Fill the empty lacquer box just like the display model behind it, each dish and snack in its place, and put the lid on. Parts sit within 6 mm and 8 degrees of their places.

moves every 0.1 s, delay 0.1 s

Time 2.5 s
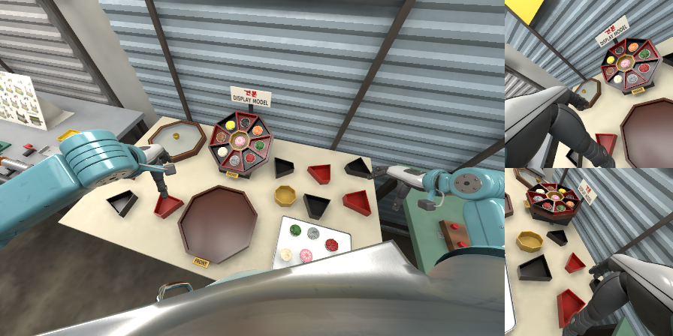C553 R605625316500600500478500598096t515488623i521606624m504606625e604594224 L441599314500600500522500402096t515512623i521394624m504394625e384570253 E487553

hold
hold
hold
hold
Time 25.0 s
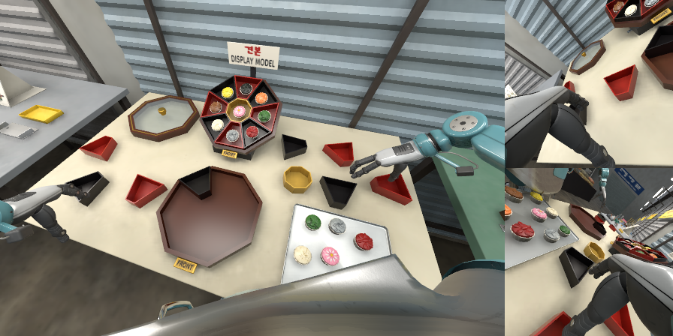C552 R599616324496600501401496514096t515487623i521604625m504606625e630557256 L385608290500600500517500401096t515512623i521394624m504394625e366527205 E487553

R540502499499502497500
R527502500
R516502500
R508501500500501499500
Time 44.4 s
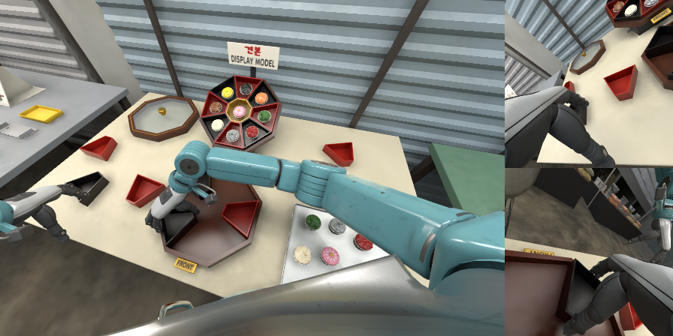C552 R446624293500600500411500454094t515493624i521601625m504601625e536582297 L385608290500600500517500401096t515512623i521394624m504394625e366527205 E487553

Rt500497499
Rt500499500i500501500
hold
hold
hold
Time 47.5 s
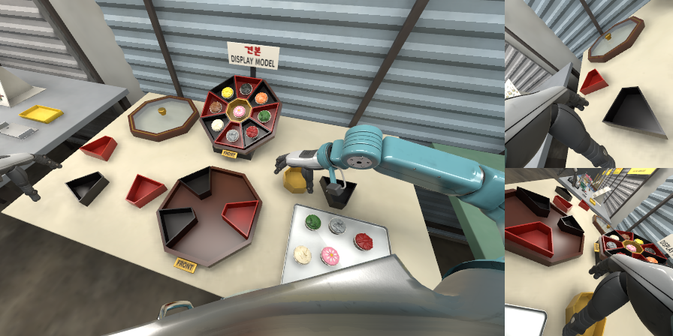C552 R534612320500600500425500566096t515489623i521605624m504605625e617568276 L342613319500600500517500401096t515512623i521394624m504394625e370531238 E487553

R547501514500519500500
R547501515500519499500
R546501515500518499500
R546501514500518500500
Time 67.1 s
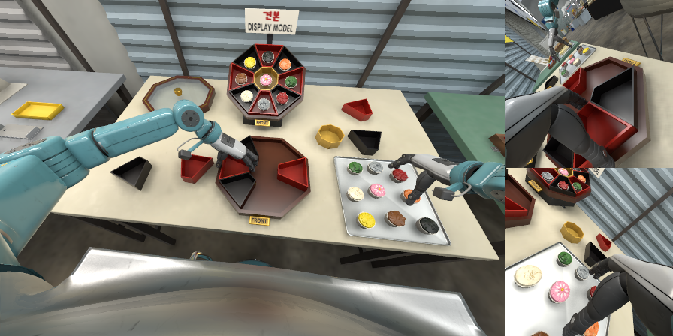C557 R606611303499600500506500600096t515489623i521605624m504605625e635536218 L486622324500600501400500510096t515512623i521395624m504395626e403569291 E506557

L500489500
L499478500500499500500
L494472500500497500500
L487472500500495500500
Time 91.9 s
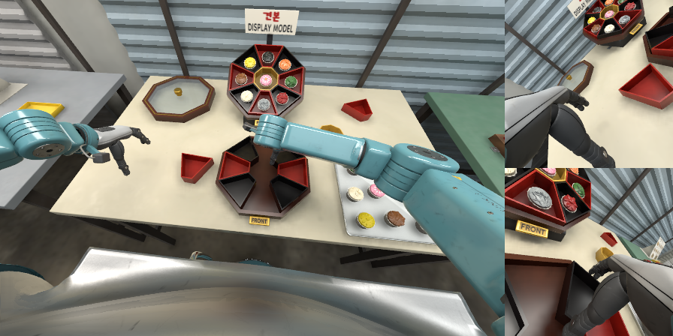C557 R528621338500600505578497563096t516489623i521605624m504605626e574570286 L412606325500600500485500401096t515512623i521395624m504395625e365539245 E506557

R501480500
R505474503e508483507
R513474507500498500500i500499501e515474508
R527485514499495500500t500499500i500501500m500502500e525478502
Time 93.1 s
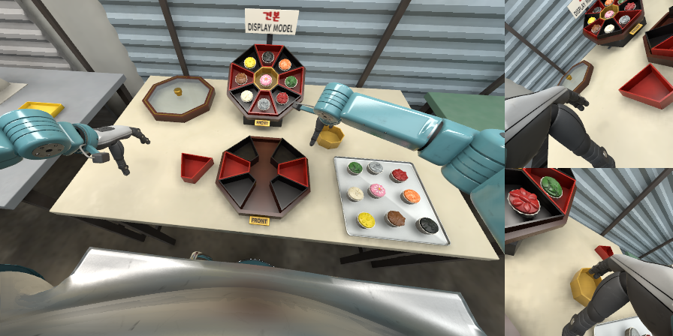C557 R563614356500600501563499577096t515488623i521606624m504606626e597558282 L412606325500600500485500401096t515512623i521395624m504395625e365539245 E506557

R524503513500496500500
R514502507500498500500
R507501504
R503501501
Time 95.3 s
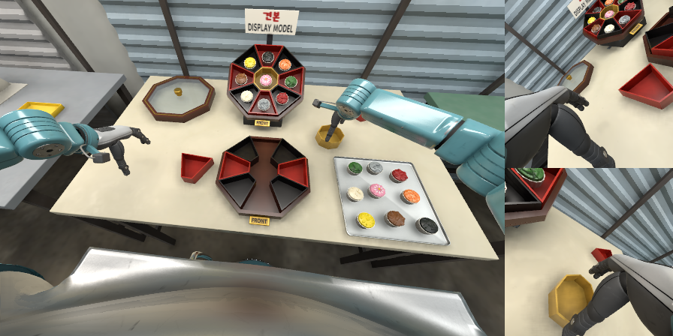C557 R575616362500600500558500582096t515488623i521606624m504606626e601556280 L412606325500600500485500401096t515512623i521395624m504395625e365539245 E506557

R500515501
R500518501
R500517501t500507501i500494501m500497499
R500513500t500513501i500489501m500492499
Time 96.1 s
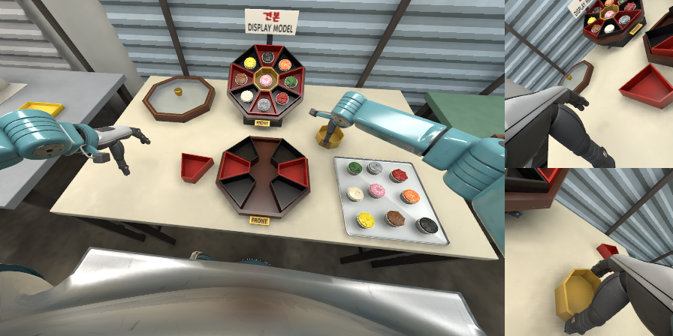C557 R575625363500600500558500582089t516495624i521599625m504599625e598561281 L412606325500600500485500401096t515512623i521395624m504395625e365539245 E506557

R500502499t501535501i499479502m501493501
Rt501536500i499478502m501490501
Ri499477502
Rm500489500
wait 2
R501493500
R500482500
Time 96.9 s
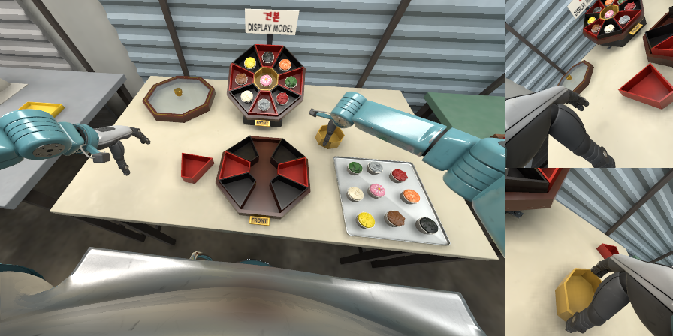C557 R575625363500600500558500582087t515497624i521599625m504599625e598561281 L412606325500600500485500401096t515512623i521395624m504395625e365539245 E506557

R499470500e507484502
R496465497
R484471490500497500500
R469482481500493500500
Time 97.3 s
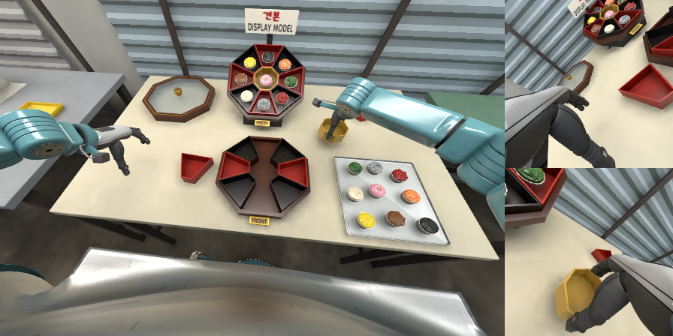C557 R575614362500600500558500582087t515497624i521599625m504599625e601555281 L412606325500600500485500401096t515512623i521395624m504395625e365539245 E506557

R459493475500491500500
R454499472499490500500
R453502471499489500500e493502504
R453502472499489500500t503534499
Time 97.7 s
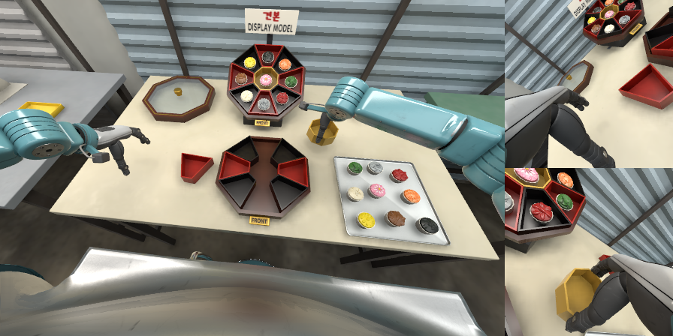C557 R558609352500600500547500588087t515497624i521599625m504599625e601555280 L412606325500600500485500401096t515512623i521395624m504395625e365539245 E506557

R453502472500490500500
R453502471500490500500
R453502471499489500500
R453502471499489500500e478504510
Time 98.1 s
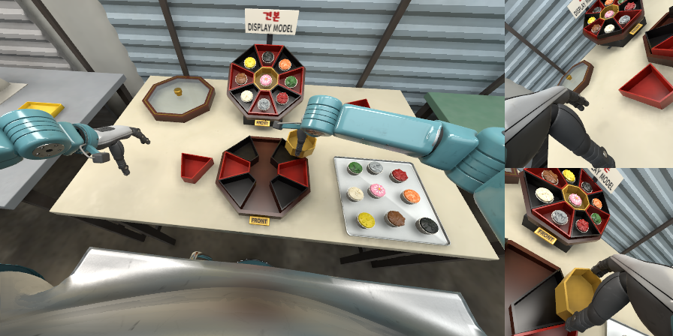C557 R538610340500600501533499595087t516497624i521599625m504599625e596558283 L412606325500600500485500401096t515512623i521395624m504395625e365539245 E506557

R453502472500490500500e476503510
R454501473500490500500e474505509
R464501478499492500500t500533500i500476502e478505507
R475501485499494501500
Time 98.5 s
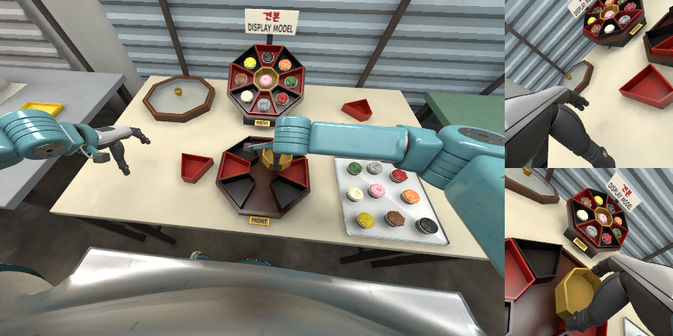C557 R520611329500600501519499598087t516497624i521599625m504599625e585560287 L412606325500600500485500401096t515512623i521395624m504395625e365539245 E506557

R485501491499496501500
R492500495500498500500
R497500498
R499500499
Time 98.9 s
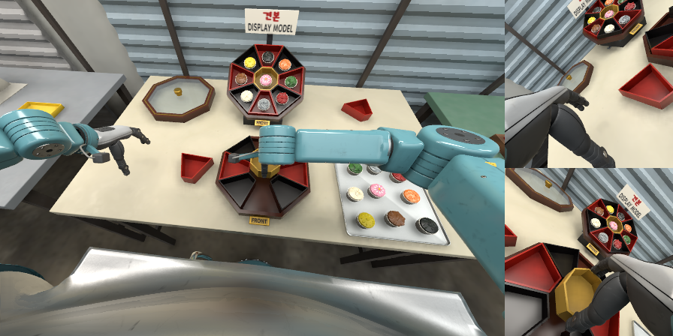C557 R510611323500600500511500599087t515497624i522599625m504599625e580561289 L412606325500600500485500401096t515512623i521395624m504395625e365539245 E506557

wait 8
Rt502534499
hold
hold
hold
hold
hold
hold
R499500500500500498500
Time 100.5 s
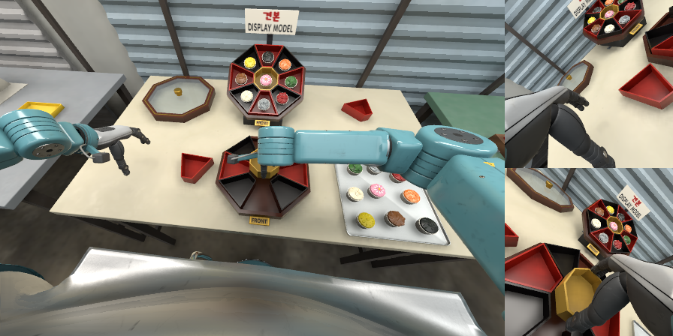C557 R510611323500600500511500599087t515497624i522599625m504599625e580561289 L412606325500600500485500401096t515512623i521395624m504395625e365539245 E506557

R498500500500500496500
R497500499499500494500
R497499499499499493500
R498499500500500494500
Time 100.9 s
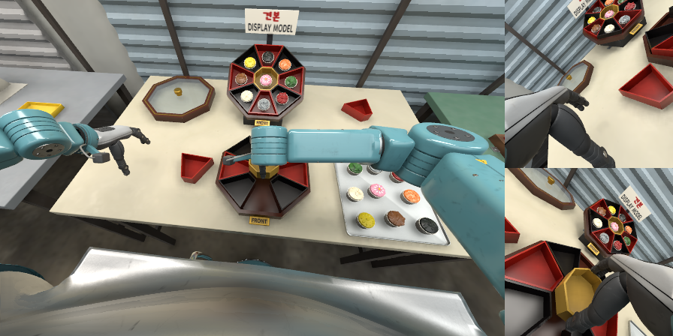C557 R509611322507600499511500599087t515497624i522599625m504599625e577561290 L412606325500600500485500401096t515512623i521395624m504395625e365539245 E506557

R498500499500500496500
R499503499499500497500
R499505500
R500506500500500500500
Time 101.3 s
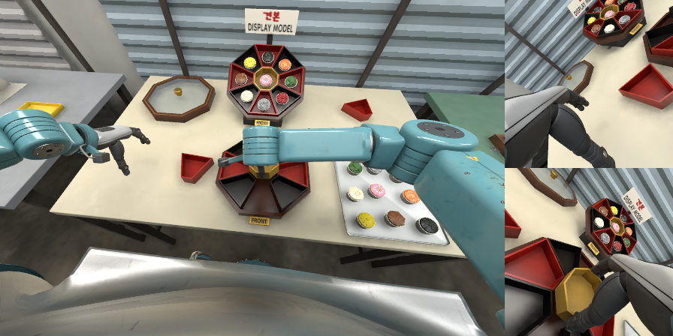C557 R509612322513599498511500599087t515497624i522599625m504599625e573560291 L412606325500600500485500401096t515512623i521395624m504395625e365539245 E506557

R500505500
R499503500
R499501500500500501500
R501502500501500504500t503533500
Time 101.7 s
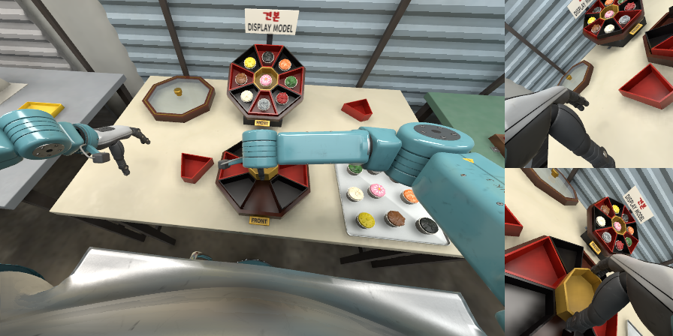C557 R508614322512599499511500599087t515497624i522599625m504599625e573561290 L412606325500600500485500401096t515512623i521395624m504395625e365539245 E506557

R503504500501500508500
R503506499501500508500
R503507500501500506500
R501505500
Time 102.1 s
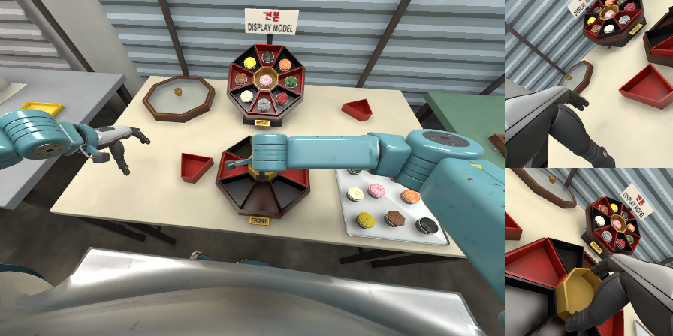C557 R509616322503600500511500599087t517497624i522599625m504599625e577563289 L412606325500600500485500401096t515512623i521395624m504395625e365539245 E506557

R500503500500500502500
R500501500e502497501
hold
hold
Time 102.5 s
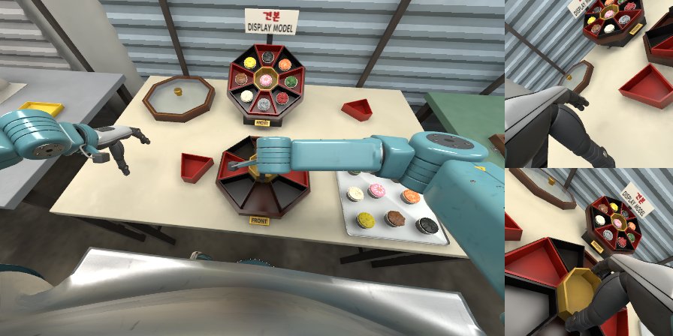C557 R509617322500600500511500599087t516497624i522599625m504599625e579564288 L412606325500600500485500401096t515512623i521395624m504395625e365539245 E506557

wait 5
Rt501534500i499476502m500490500
hold
R500501500
R500506500
R500512500
R500514500
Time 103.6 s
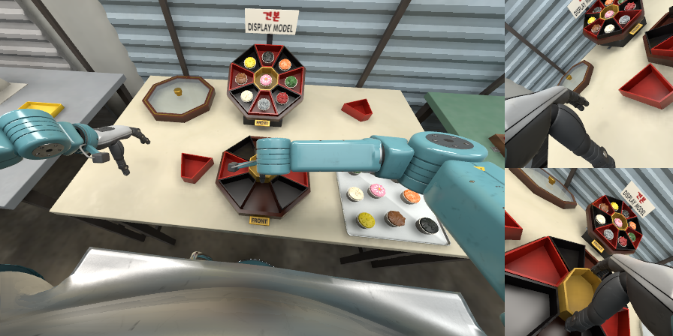C557 R509618322500600500511500599087t516497624i521599625m504599625e580564288 L412606325500600500485500401096t515512623i521395624m504395625e365539245 E506557

R500512500t500524501i499483502m500493500
R500507500t500507501i500495501m500498500
Rt500499500i500501500m500501500
Rt500499500i500501500m500501500
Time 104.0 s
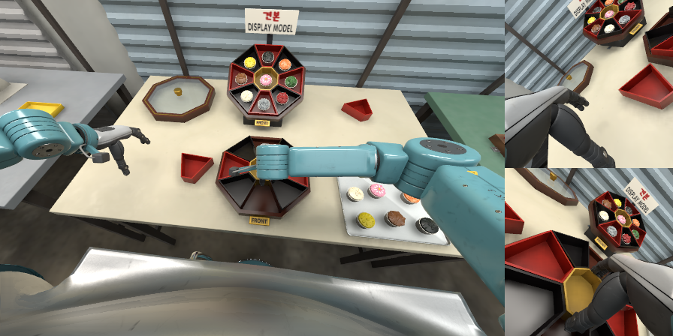C557 R509623322500600500511500599089t516496624i521600625m504600625e579566287 L412606325500600500485500401096t515512623i521395624m504395625e365539245 E506557

Rt500499500i500502500m500502500
Rt500499500m500503500
Rt500496500i500502500m500505500
Rt500495499i500503499
Ri500503499m500502500
Rt499498500
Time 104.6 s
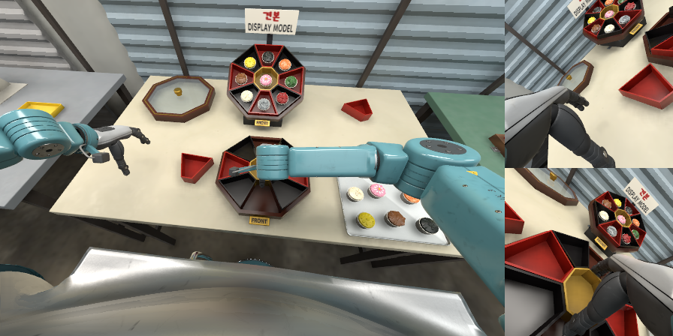C557 R509623322500600500511500599096t516490623i521605624m504605625e579566287 L412606325500600500485500401096t515512623i521395624m504395625e365539245 E506557

Ri499500500
Ri500499501
hold
hold
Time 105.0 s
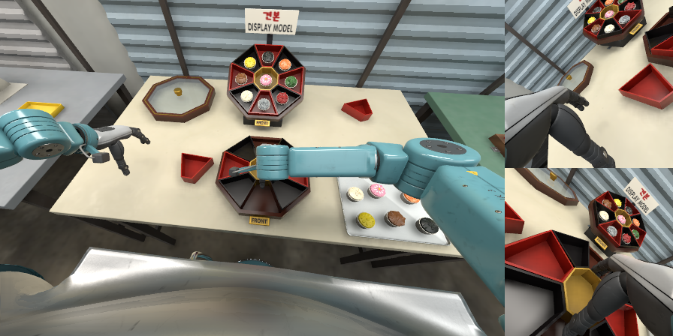C557 R509623322500600500511500599096t515488623i521606624m504605625e579566287 L412606325500600500485500401096t515512623i521395624m504395625e365539245 E506557

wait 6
Ri499499500
hold
hold
R500489500i500501500
R500477500
R499469503500502500500
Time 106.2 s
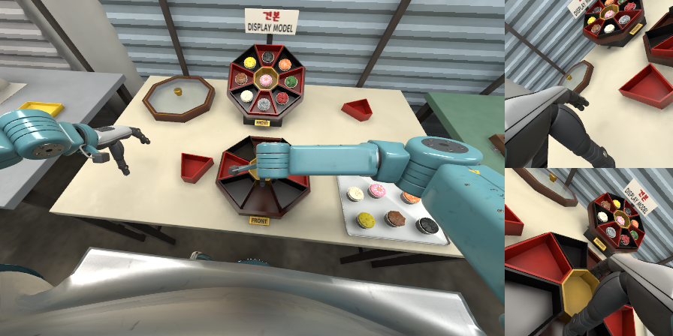C557 R509619322500600500511500599096t515488623i521605624m504605625e579566287 L412606325500600500485500401096t515512623i521395624m504395625e365539245 E506557

R499469506499505500500t500502501i500494501m500498500e494484508
R497480513498511500500t500507501i500489501m500492500e487488508
R496493520498516500500t500512501i501488500m500488500
R496500522499518500500t500513501i501489500m500488500
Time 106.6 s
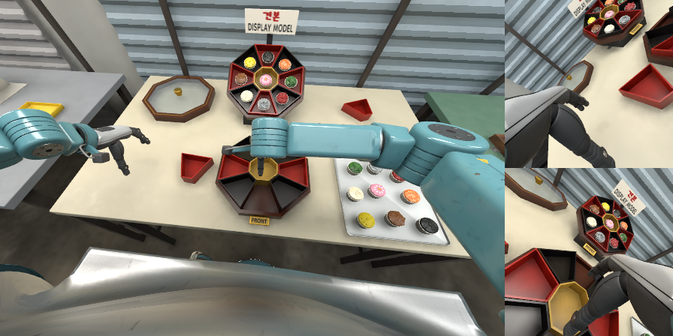C557 R508609326500600499522501597091t515492624i521596626m504600625e577560290 L412606325500600500485500401096t515512623i521395624m504395625e365539245 E506557

R496502522499519500500i500488500m500488500
R496502522499519501500i500487500m500488500
R496501522499518501500t500503498i500488500m500488500
R495501522499518501500t500507499i500488500m500488500
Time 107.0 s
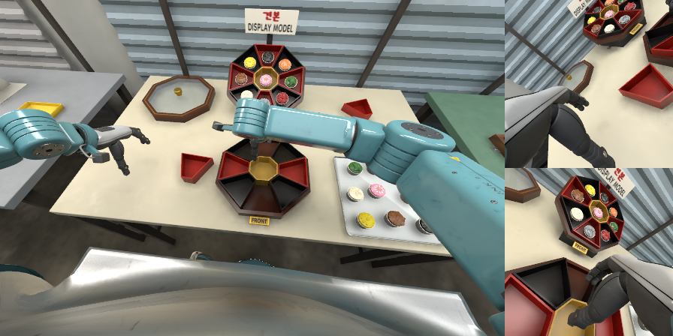C557 R507610336498600496549504587064t515504625i521581625m504584625e566561291 L412606325500600500485500401096t515512623i521395624m504395625e365539245 E506557

R495502522499518500500t500510500i500488500m500488500e471490503
R496502522500518500500t500511500i500495500m500488500e471483504
R496500522500518501500t500511500i500495500m500494500e470481503
R496500520500516502500t500511500m500496500e470487500
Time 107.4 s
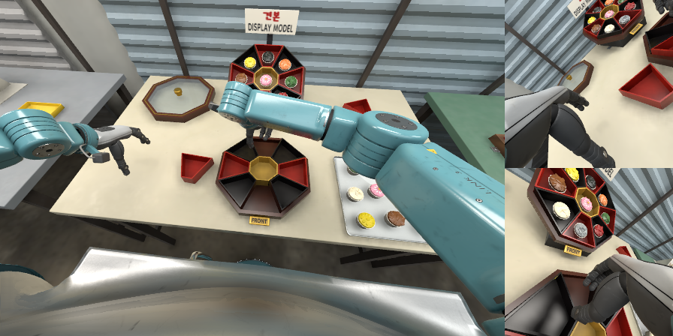C557 R505611345496600495570506571039t515515625i521569625m504569626e554557293 L412606325500600500485500401096t515512623i521395624m504395625e365539245 E506557

R497500516500513501500t500507500i500499500m500499500
R499501508500508500500t500506499i500494499m500496499
R500500502t500502500i500499500m500499500
R501500500501500500500t500503500i500498500m500499500
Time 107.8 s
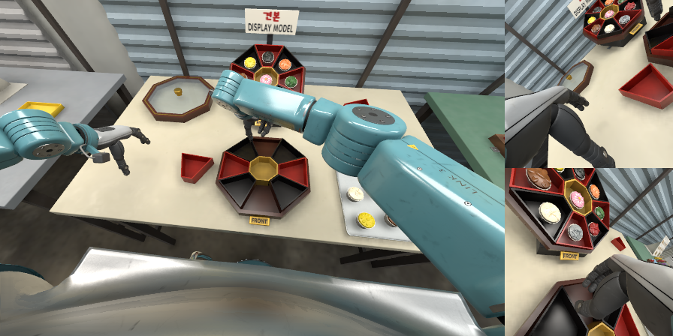C557 R504611351495600495581507558025t515525624i521564625m504566625e543553292 L412606325500600500485500401096t515512623i521395624m504395625e365539245 E506557

Rt501511498i500495499m500497499
Rt500501500i500501500m500500499
Rt499499500i500503500m500501500
B500499502
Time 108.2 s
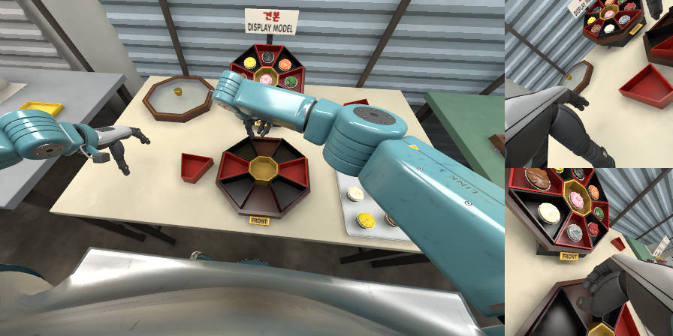C557 R504611351494600496581507559017t516531623i521562625m504564624e543553292 L412606325500600500485500401096t515512623i521395624m504395625e365539245 E506557

B501496508
R500500500 B502491519
B502486531
B503481542
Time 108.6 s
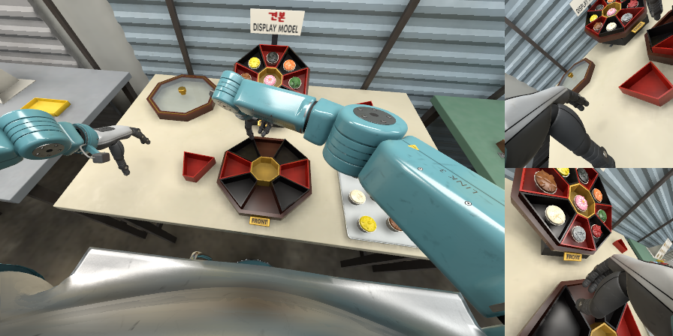C557 R504611351495600496581507559024t515527624i521566625m504566625e543554291 L412606325500600500485500401096t515512623i521395624m504395625e365539246 E506557

B504477552
B505474560
L500500501500501500500 B506471566
L500500500 B507468571
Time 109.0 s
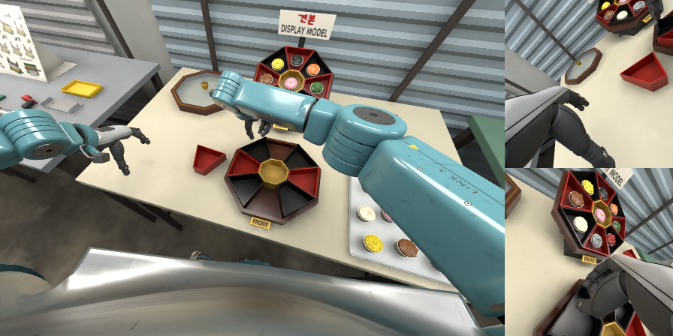C557 R504611351495600496581507559024t515527624i521566625m504566625e543554291 L412606325500600500484500401096t515512623i521395624m504395625e364539248 E506557

B507467575
B507467576
B507467574
B507468571
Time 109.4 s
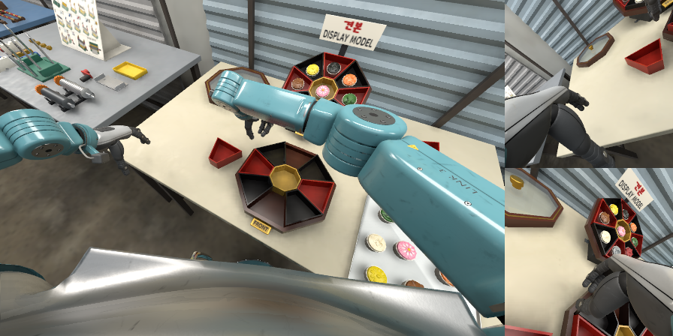C557 R504611351495600496581507559024t515527624i521566625m504566625e543554291 L412606325500600500484500401096t515512623i521395624m504395625e364539249 E506557

B506470567
B505473561
B505477553
B504481543
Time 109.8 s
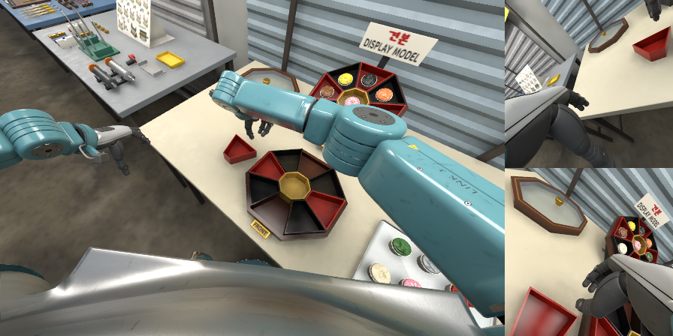C557 R504611351495600496581507559024t515527624i521566625m504566625e543554291 L412606325500600500484500401096t515512623i521395624m504395625e364539247 E506557

B502486533
B501491521
B501496510
hold
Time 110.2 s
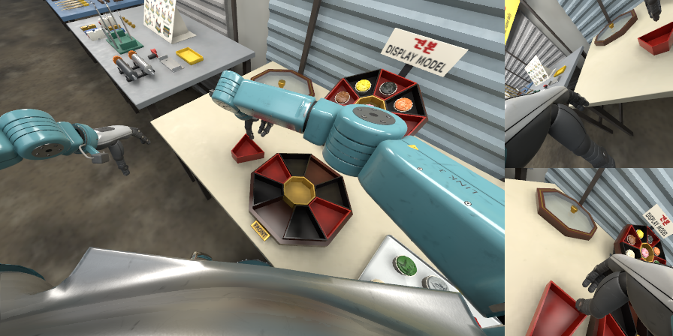C557 R504611351495600496581507559024t515527624i521566625m504566625e543554292 L412606325500600500484500401096t515512623i521395624m504395625e365539245 E506557

hold
hold
hold
hold
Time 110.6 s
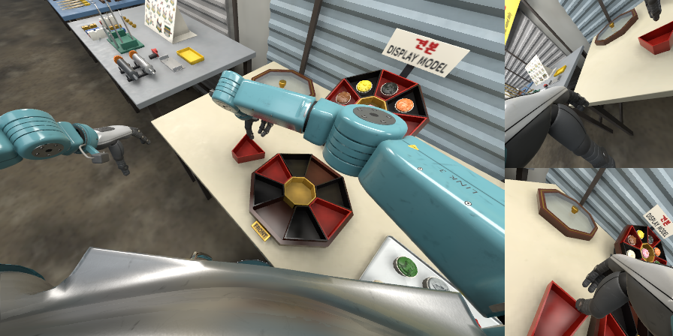C557 R504611351495600496581507559024t515527624i521566625m504566625e543554292 L412606325500600500484500401096t515512623i521395624m504395625e365539245 E506557

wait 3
E498500
E483500
E456500
E428500
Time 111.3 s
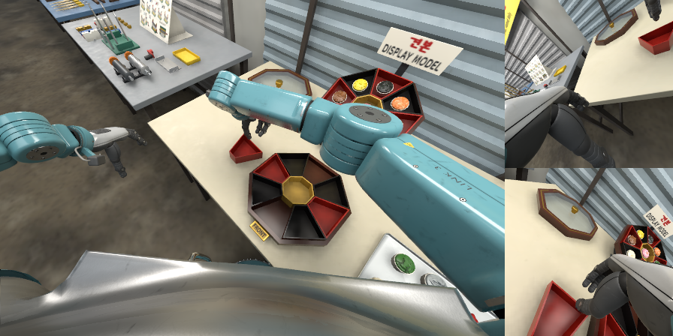C557 R499611351495600496578507562024t515527624i521566625m504566625e540554294 L409606321500600500488500401096t515512623i521395624m504395625e364539239 E504557

E414500
E422500
E449500
hold
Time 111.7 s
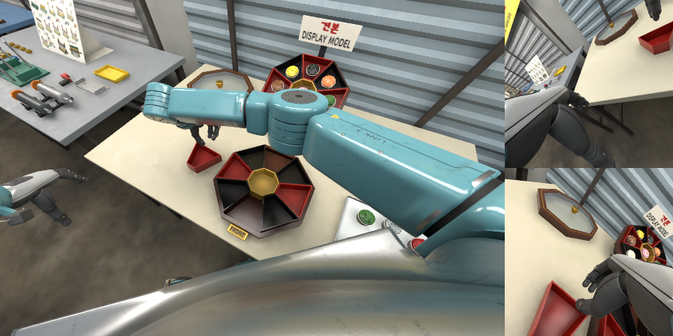C557 R458611344496600494553507584024t515527624i521566625m504566625e516554304 L382606286500600500521500402096t515512623i521395624m504395625e368539194 E484557

hold
hold
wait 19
R500501500
R499506500
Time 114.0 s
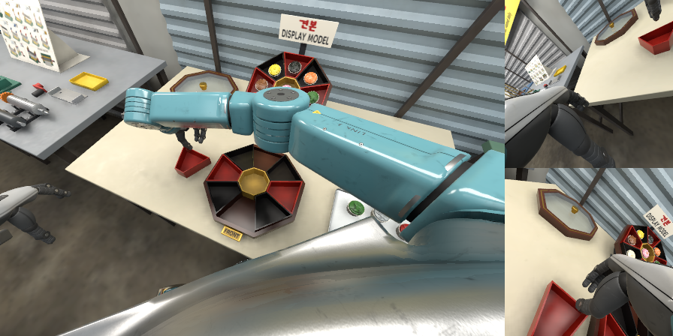C557 R452611341497600494549507587024t515527624i521566625m504566625e512554304 L379606279500600500527500404096t515512623i521395624m504395625e370539187 E481557

R498512500
R497517501
R498519501
R499520500
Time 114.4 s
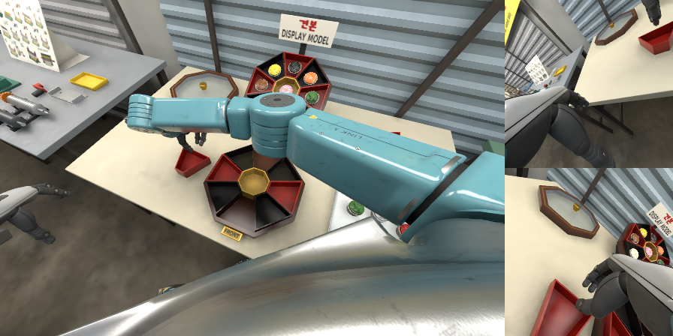C557 R451615341497600494549507587024t515527624i521566625m504566625e510556302 L379606279500600500527500404096t515512623i521395624m504395625e370539187 E481557

R500518500t500502500i500498500m500498500
R499513500t500504500i500496500m500496500
R499508500t500504500m500495500
Rt500504500i500496500m500495500
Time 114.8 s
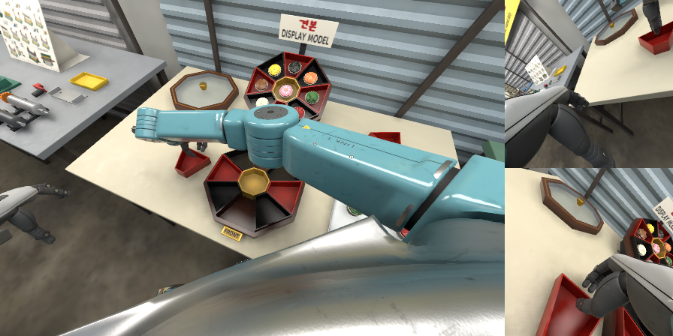C557 R451623341497600494549507587020t515529624i521564625m504564625e508559299 L379606279500600500527500404096t515512623i521395624m504395625e370539187 E481557

Rt500503500i500496500m500495500
Rt500503500i500496500m500495500
Rt500503500i500496500m500495500
Rt500504500i500496500m500495500
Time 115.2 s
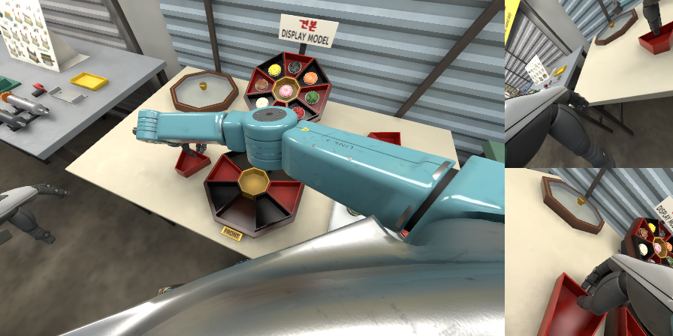C557 R450624341497600494549507587010t515533624i521559625m504558625e508559299 L379606279500600500527500404096t515512623i521395624m504395625e370539187 E481557

Rt500504500i500495500m500495500
Rt500504500i500495500m500496500
Rt500504500i500495500m500499500
Rt500503499i500499499m500499499
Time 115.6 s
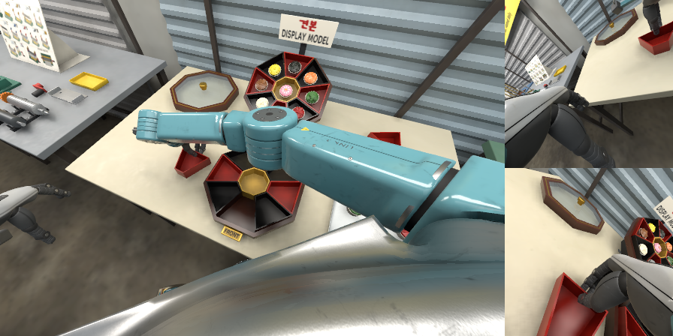C557 R450624341497600494549507587002t515537624i521554625m504553626e508559299 L379606279500600500527500404096t515512623i521395624m504395625e370539187 E481557

Rt501507497i499497498m500497498
Rt501512495i499494496m501495497
R500491500
R500480500i500493497
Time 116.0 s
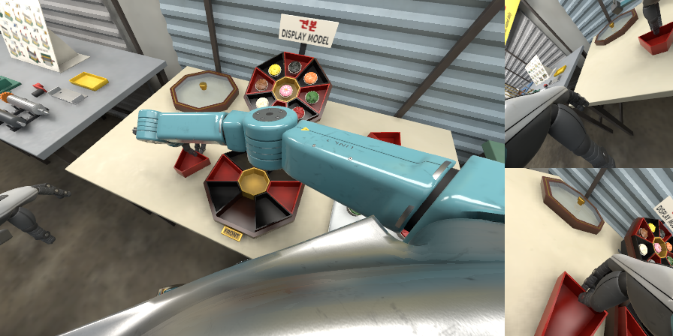C557 R450624341497600494549507587000t515539624i521553625m504552625e508559299 L379606279500600500527500404096t515512623i521395624m504395625e370539187 E481557

R501470500
R503466500
R517472502e524487522
R535483503500498500500e542487532
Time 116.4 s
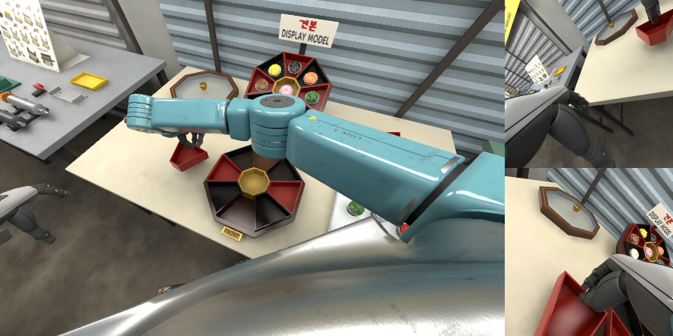C557 R451612342497600494549507587000t516539623i521553624m505552625e511555303 L379606279500600500527500404096t515512623i521395624m504395625e370539187 E481557

R549493504e554493532
R555499503499498500500e558499526
R556503503499497500500e558501520
R556503504499497499500
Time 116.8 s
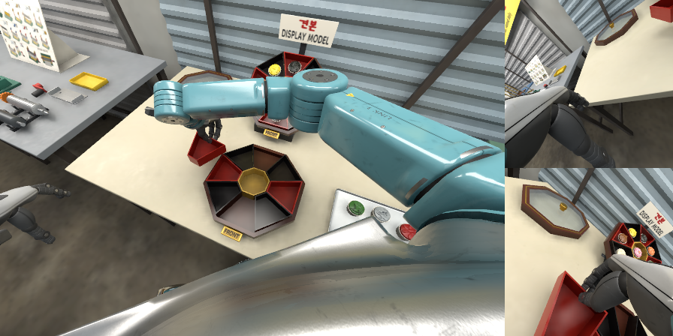C557 R469608343496600495546506588000t516539623i521553624m505552625e532552316 L379606279500600500527500404096t515512623i521395624m504395625e370539186 E481557

R556503504499498499500
R556503503499498499500
R556503503499498500500
R555503504499498500500e555495496
